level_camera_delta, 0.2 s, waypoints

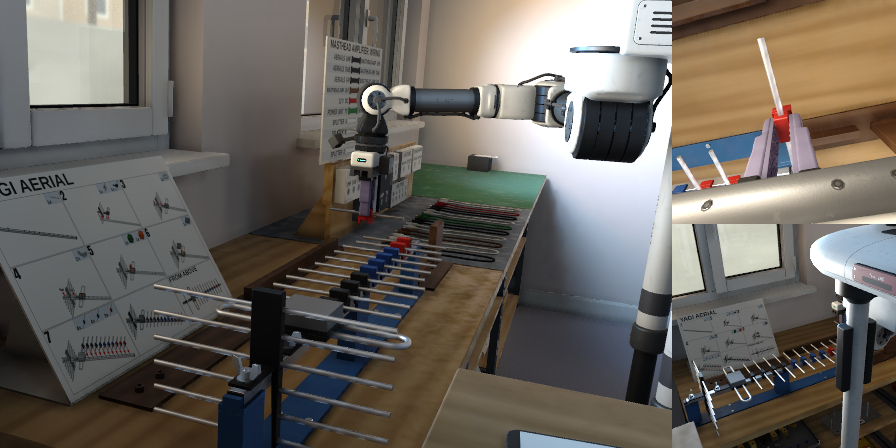R 78 255 1350, 0 100 0, 34 0 94, 13. Base. Camera 410, 1 21 98, 100 -6 0

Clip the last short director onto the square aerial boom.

R542488452499500499487 B500500500
